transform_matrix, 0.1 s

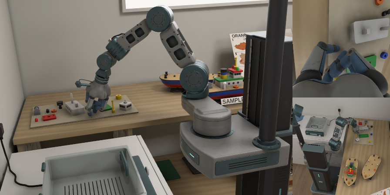R 464 -396 26, 30 -22 -93, -60 -80 0, 19, tips 0 -18 156, -23 0 97, 0 21 156, 14 0 130. Base. Camera 548 1013 557, -22 -92 -32, -97 25 -4
matrix: 0.744 -0.597 0.299 0.464 -0.554 -0.802 -0.223 -0.396 0.373 0.001 -0.928 0.026; gripper: 0.019; thumb: 0.000 -0.018 0.156; index: -0.023 0.000 0.097; middle: 0.000 0.021 0.156; ring: 0.014 0.000 0.130
base: 0.000 0.000 0.000

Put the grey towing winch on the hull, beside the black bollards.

matrix: 0.744 -0.597 0.300 0.464 -0.554 -0.802 -0.224 -0.396 0.374 0.000 -0.928 0.026; gripper: 0.025; thumb: 0.000 -0.022 0.156; index: -0.023 0.000 0.099; middle: 0.000 0.023 0.156; ring: 0.017 0.000 0.127
